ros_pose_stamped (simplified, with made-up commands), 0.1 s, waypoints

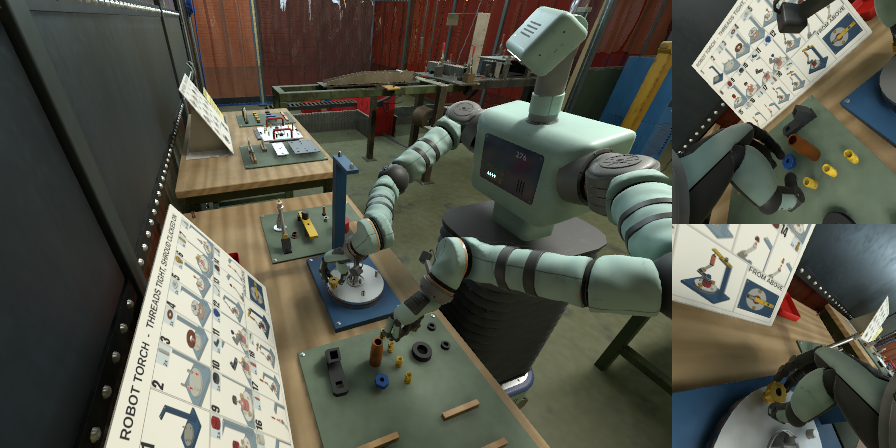R 584 4 60, 0 1 -100, 61 -79 -1, 21, tips 8 23 104, 22 57 105, 4 55 105. L 513 228 85, 0 0 -100, -98 -19 0, 12, tips 14 -22 90, 14 -56 91, 5 -37 62. Base. Camera 781 569 624, -28 -79 -55, -95 32 1
right_pose: {position: {x: 0.5844, y: 0.0045, z: 0.0601}, orientation: {x: -0.946, y: -0.325, z: -0.001, w: 0.003}}
right_gripper: {position: 0.0208}
right_thumb: {thumb_x: 0.0077, thumb_y: 0.0227, thumb_z: 0.1039}
right_index: {index_x: 0.0218, index_y: 0.0566, index_z: 0.1050}
right_middle: {middle_x: 0.0037, middle_y: 0.0554, middle_z: 0.1052}
left_pose: {position: {x: 0.5133, y: 0.2278, z: 0.0852}, orientation: {x: 0.770, y: -0.638, z: 0.001, w: 0.002}}
left_gripper: {position: 0.0121}
left_thumb: {thumb_x: 0.0142, thumb_y: -0.0218, thumb_z: 0.0905}
left_index: {index_x: 0.0144, index_y: -0.0564, index_z: 0.0914}
left_middle: {middle_x: 0.0054, middle_y: -0.0367, middle_z: 0.0621}
base: {forward: 0.0000, left: 0.0000, turn_left: 0.000}

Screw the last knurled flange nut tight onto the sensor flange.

right_pose: {position: {x: 0.5833, y: 0.0033, z: 0.0602}, orientation: {x: -0.853, y: -0.522, z: 0.001, w: 0.003}}
right_gripper: {position: 0.0326}
right_thumb: {thumb_x: 0.0107, thumb_y: 0.0157, thumb_z: 0.1039}
right_index: {index_x: 0.0218, index_y: 0.0620, index_z: 0.1051}
right_middle: {middle_x: 0.0047, middle_y: 0.0624, middle_z: 0.1052}
left_pose: {position: {x: 0.5135, y: 0.2275, z: 0.0853}, orientation: {x: 0.770, y: -0.638, z: 0.001, w: 0.001}}
left_gripper: {position: 0.0130}
left_thumb: {thumb_x: 0.0143, thumb_y: -0.0218, thumb_z: 0.0905}
left_middle: {middle_x: 0.0054, middle_y: -0.0361, middle_z: 0.0620}
base: {forward: 0.0002, left: -0.0002, turn_left: -0.001}
